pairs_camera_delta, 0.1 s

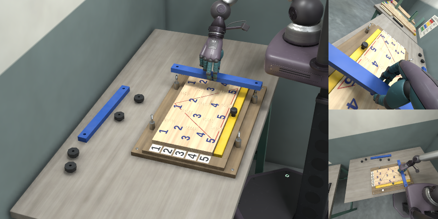R 190 -131 1954, 3 81 58, -34 56 -76, 28, tips 17 24 125, 22 68 127, 3 67 126, -10 40 66, -21 39 59. Base. Camera 1148, -2 -81 -59

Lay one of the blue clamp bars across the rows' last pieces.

position x=-1 y=+4 z=+4 rotation rx=-1.5 ry=-1.4 rz=-1.4 grip=-15 thumb thumb_x=+1 thumb_y=+24 thumb_z=-7 index index_x=-1 index_y=-11 index_z=-3 middle middle_x=+0 middle_y=-9 middle_z=-3 ring ring_x=+0 ring_y=+0 ring_z=+0 little little_x=+0 little_y=+0 little_z=+0
